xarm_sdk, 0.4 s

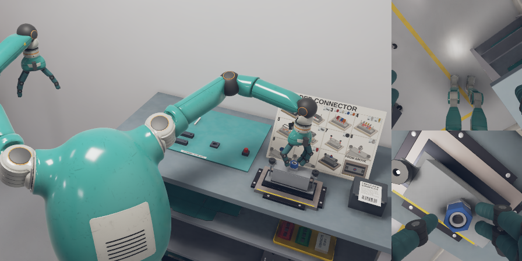R -140 -691 135, 0 1 -100, -18 -98 -1, 41, tips 0 -30 145, 12 28 146, -12 28 146. L 552 98 273, 0 0 -100, 0 -100 0, 126, tips 0 75 145, 12 -74 147, -12 -74 147. Base. Camera -999 208 1031, 73 -40 -55, -46 -89 4
right.set_servo_cartesian([-140.5, -690.5, 134.5, -179.7, 0.0, -10.6])
right.set_gripper_position(273)
right.move_thumb(0.0, -29.6, 145.2)
right.move_index(11.5, 28.3, 146.5)
right.move_middle(-11.5, 27.8, 146.2)
left.set_servo_cartesian([552.3, 98.2, 273.5, 180.0, -0.1, -0.1])
left.set_gripper_position(850)
left.move_thumb(0.0, 75.1, 145.4)
left.move_index(11.5, -74.1, 146.5)
left.move_middle(-11.5, -74.1, 146.5)
base.move(0.0, 0.0, 0.0)

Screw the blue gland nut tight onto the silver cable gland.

right.set_servo_cartesian([-141.3, -691.0, 134.7, -179.7, -0.3, 37.8])
right.set_gripper_position(274)
right.move_thumb(0.0, -30.5, 145.3)
right.move_index(11.5, 28.4, 146.4)
right.move_middle(-11.5, 27.8, 146.1)
